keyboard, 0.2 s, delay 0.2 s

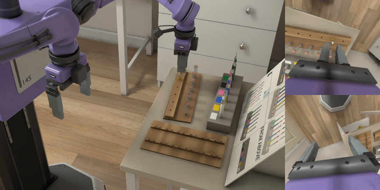R -178 620 744, 0 100 0, 52 0 85, 94. L 134 779 1122, 0 100 -1, 25 1 97, 22. Base. Camera 856, 0 63 78, 100 1 0

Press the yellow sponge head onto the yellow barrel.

L> a1
